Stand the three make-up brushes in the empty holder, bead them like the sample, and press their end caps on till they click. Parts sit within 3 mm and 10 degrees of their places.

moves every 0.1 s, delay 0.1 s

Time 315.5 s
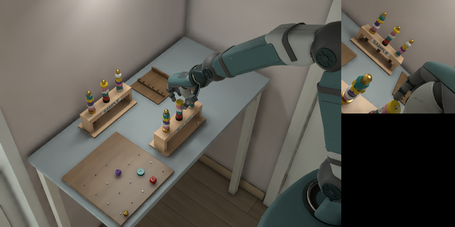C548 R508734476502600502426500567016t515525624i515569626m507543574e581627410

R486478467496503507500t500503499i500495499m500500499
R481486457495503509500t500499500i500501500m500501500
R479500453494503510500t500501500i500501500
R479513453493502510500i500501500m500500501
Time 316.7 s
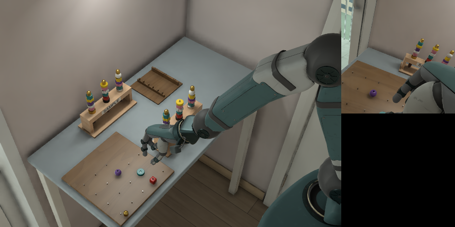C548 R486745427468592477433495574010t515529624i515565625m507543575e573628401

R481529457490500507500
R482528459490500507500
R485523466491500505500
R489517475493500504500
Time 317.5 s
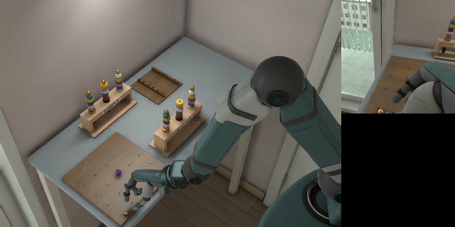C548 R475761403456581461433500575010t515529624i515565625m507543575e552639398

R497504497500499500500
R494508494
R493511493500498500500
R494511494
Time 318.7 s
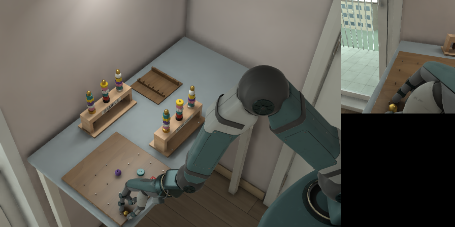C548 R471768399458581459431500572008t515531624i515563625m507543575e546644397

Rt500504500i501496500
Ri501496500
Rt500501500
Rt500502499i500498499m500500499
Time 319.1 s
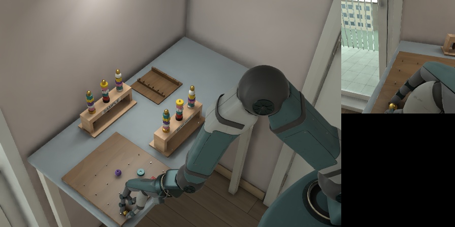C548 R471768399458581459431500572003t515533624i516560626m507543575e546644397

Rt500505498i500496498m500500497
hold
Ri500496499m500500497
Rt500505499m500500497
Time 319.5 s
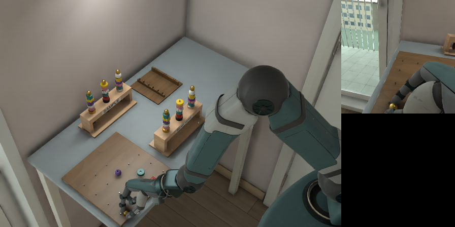C548 R471768399458581459431500572002t515534624i516559625m507543572e546644397

Rm500500497
Rm500500497
R500494501
R501483501m500500497
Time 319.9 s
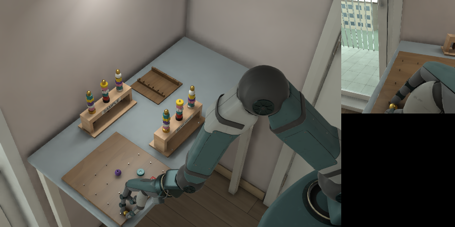C548 R471768399458581459431500572002t515534624i516559625m507544569e546644397

R505474508500502500500
R512469520500505500500
R519469532500508500500
R523471539500510500500
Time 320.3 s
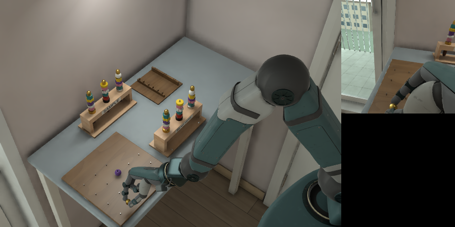C548 R474757405456581461434500576002t515534624i516559625m507544566e554638398

R525473542500511500500
R525474543500511500500
R526474544500511500500
R526474545500512500500
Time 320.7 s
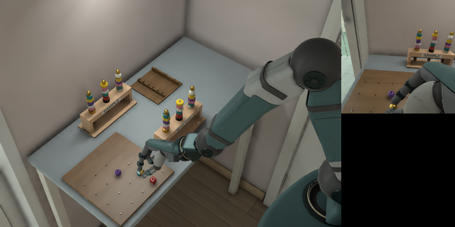C548 R484745422450580468447500585002t515534624i516559625m507544566e569630400

R526474545500512499500
R526474545501512499500
R526473545501512500500
R526474546501512500500
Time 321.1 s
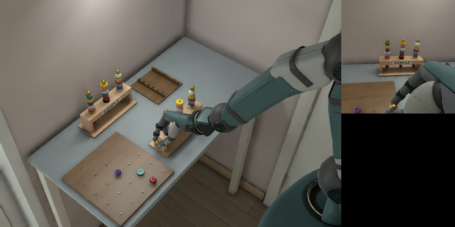C548 R494734440445581477462500592002t515534624i516559625m507544566e582625400

R526476547500512500500
R527481548500513499500
R528487549500513499500
R529494550500513500500
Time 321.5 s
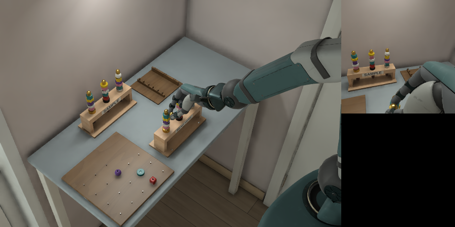C548 R504725458443581487479501598002t515534624i516559625m507544566e592623398

R527498545501512500500
R522500536501509500500
R514500524501506500500
R507501513
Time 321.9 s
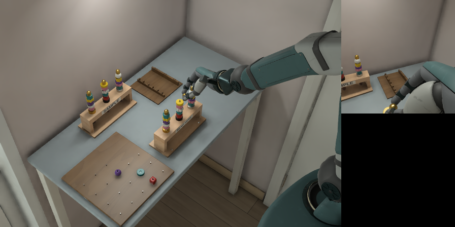C548 R513724475441581496493500600002t515534624i516559625m507544566e592623400

hold
hold
hold
R501500500
R500500500
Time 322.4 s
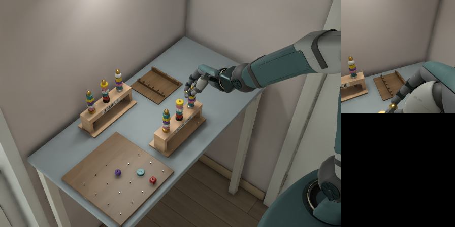C548 R514724477441581497495500600002t515534624i516559625m507544566e592624401

R495503500500499500500
R490506500500498500500
R487508500500498500500
R487507500500498500500
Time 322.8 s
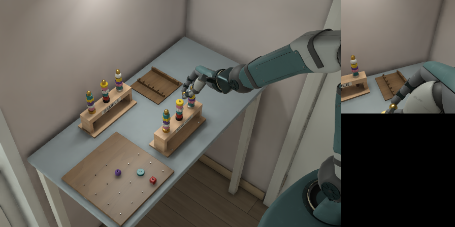C548 R512726477441581496493500600002t515534624i516559625m507544566e590624403

R492507499
R497506499
R500506500500500500500
R500506500
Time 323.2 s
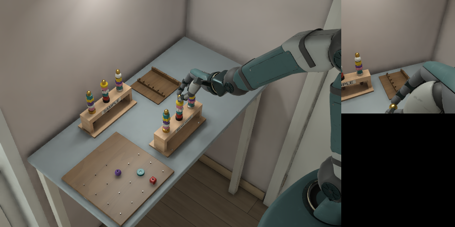C548 R509729476441581495491500600002t515534624i516559625m507544566e587625405

R500506500
R500506500t501503499
Rt500501500i500499500
Rt500499500i500501500
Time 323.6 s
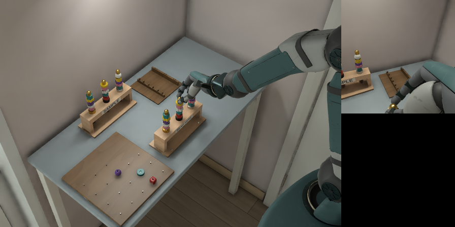C548 R509731476441581495491500600002t515534624i516559625m507544566e586626407

Rt500497500i500503500
Ri500503500
Rt500498500
Rm500500502
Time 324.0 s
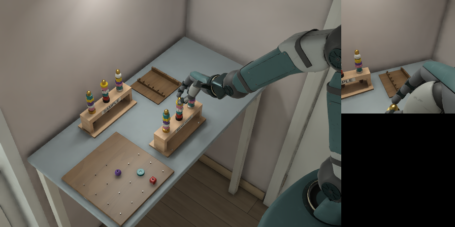C548 R509731476441581495491500600007t515531624i516562625m507544566e586626407

Rt500499500i500501500
hold
Rt500499500i499501500m500500502
hold
Rm499500502
Rm499500502
R500499500m500500502
R500492500m500500502
R500486500500499499500m500500502
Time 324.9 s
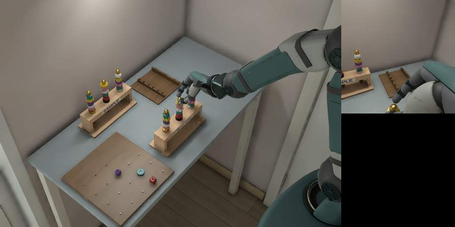C548 R509731476441581495491500600008t515530624i515564626m506543571e586626407

R500488500502496495500m500500502
R499495500504491491500m500500502
R497499501504489488500m500500502
R497499500504488487500
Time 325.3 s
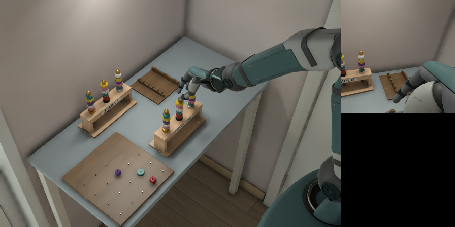C548 R509727476449586494483497599008t515530624i515564626m506543573e588625405

R498499500505487487500
R498499500505487488500
R498499500504487488500
R497499500504486488500
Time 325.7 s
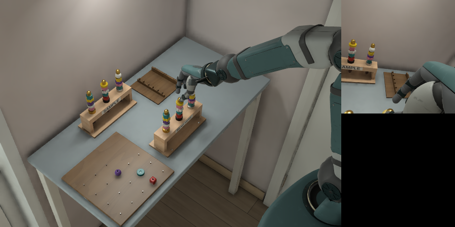C548 R509727476467594492465496594008t515530624i515564626m506543574e587625405

R497499500504486488500
R498500500504486489500
R498500500504487489500
R498499500503488491500
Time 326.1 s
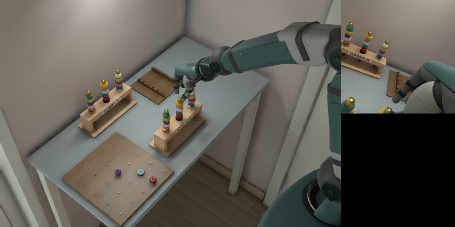C548 R509727476483598493448497586008t515530624i515564626m506543574e586625406

R498499499502492494500
hold
hold
Rt500504500i501495500
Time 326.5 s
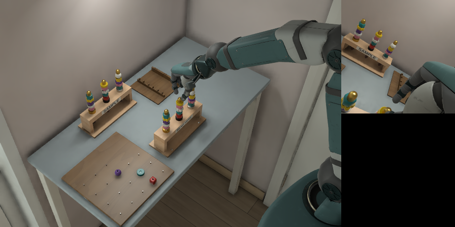C548 R509727476493600495438500579008t515530624i515564626m506543574e585626407

hold
Ri501494500
Rt500504500i500494500
Ri500495500
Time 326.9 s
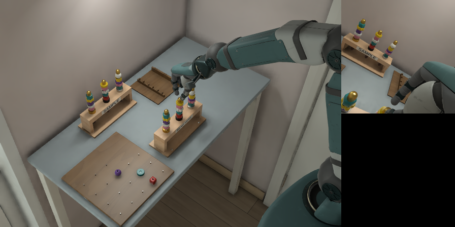C548 R509727476493600494438500579002t515534624i516558626m506543574e585626407

Rt500503500i501494500
Rt500504500i501495499
Rt500504500
R501501500t500504500
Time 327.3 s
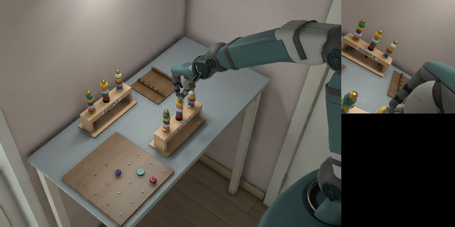C548 R509727476493600494438500579000t515538624i517552625m506543574e585626407

R501504500t500504500i500499500
R500506501t500501500i500499500
R500508501t500505498i500494498m500500498
R500508500t500506498i501493498m500500497
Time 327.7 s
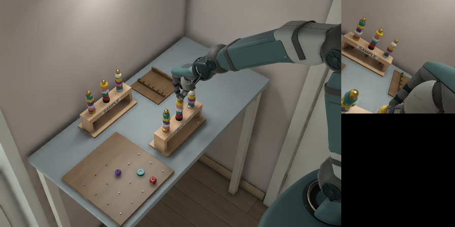C548 R509729477493600495439500579000t515540625i517552626m506543574e584626407

R500510499m500500497
R500512500m500500497
Rm500500497
Rm500500497
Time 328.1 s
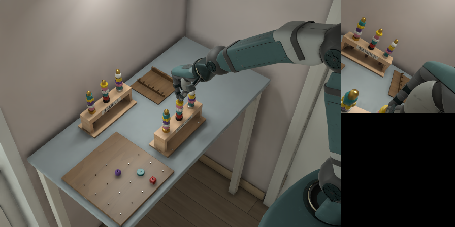C548 R508729477492600495439499579000t515539624i517550625m506543570e583626408

hold
Rm500501498
R501511500
R501505500
R501499499
R500496500t500502499i500500499m500500501
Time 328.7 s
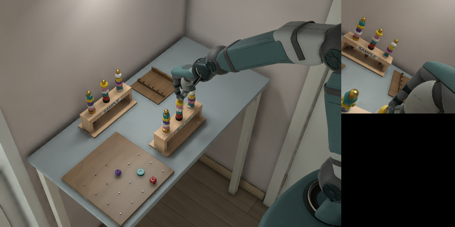C548 R509729477492600495439499579000t515539625i517550625m506544567e584626408

R500495500t500495500i499508501m500499505
R500496500t500490500i498517501m500499507
R500499500t500490500i498513500m500500506
R500504500m500500502
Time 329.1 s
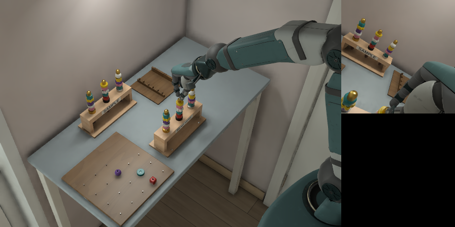C548 R509728476493600494439500579000t515536624i516557626m506543571e585626407

R500508500i500502499m500500501
R500510499
R500509499
R500505500
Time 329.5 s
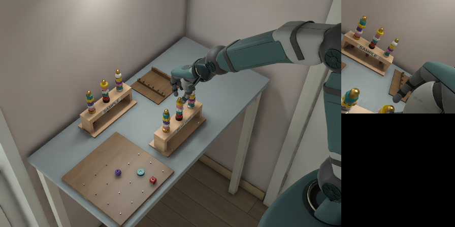C548 R509730476493600494439500579010t515529624i515565625m506543574e583626408

hold
hold
Rt500505500i500496500
hold
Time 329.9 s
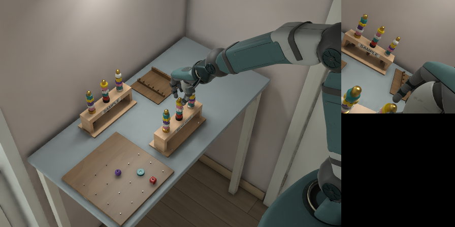C548 R509732476493600494439500579010t515529624i515565625m506543574e583627409

Rt500505500
Rt500504500i500496500
Rt500504500i500496500
Rt500499500i500499500
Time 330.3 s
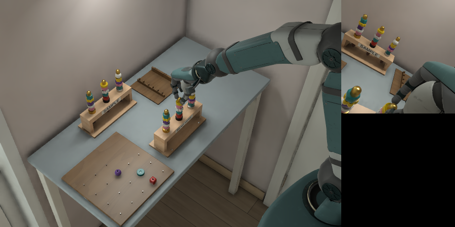C548 R509731476493600494439500579003t515534625i515561625m506543574e583627409

Rt500504499i500497499m500500499
Rm500500497
Rt501506498i501496499
R500497500m500500497
R500494500m500500497
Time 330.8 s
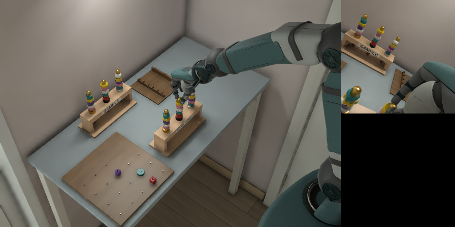C548 R509731476493600494439500579002t515535624i516560625m507544572e583627409

Rt500504499m500500497
Rm500500497
hold
hold
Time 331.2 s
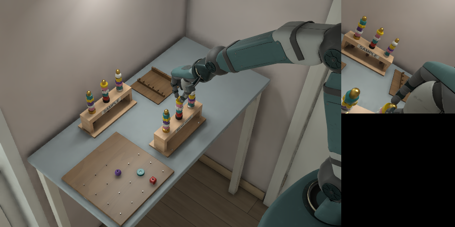C548 R509730476493600494439500579001t515535624i516560625m507544569e584626408

R501502500
R501505500t500503499
R500505500t500501500i500499500
Rt500499500i500501500
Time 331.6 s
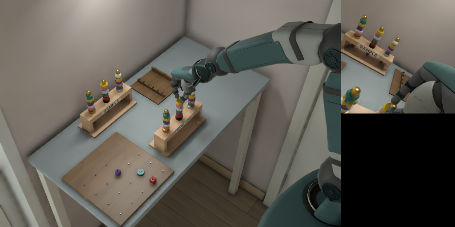C548 R509731476493600494439500579001t515535624i516560625m507544568e583627408

Rt500497500i500503500
Rt500496500i500505500
R500500500
hold
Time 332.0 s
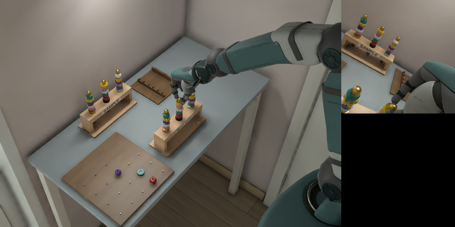C548 R509731476493600494439500579005t515533624i516562625m507544568e583627409

Rt500498500i499500500m500500502
Ri499500500m500500504
Rt500498500m500500505
Rm500499503
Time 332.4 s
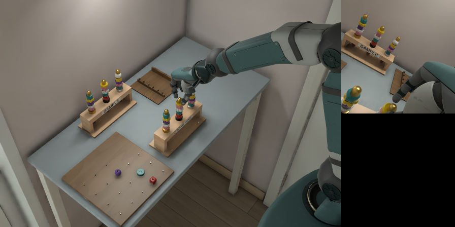C548 R509731476493600494439500579009t515530624i515565626m507543570e583627409

Rm500500502
Rm500500502
R500499500
R501493501
R502486502500501500500
R506484507500502500500
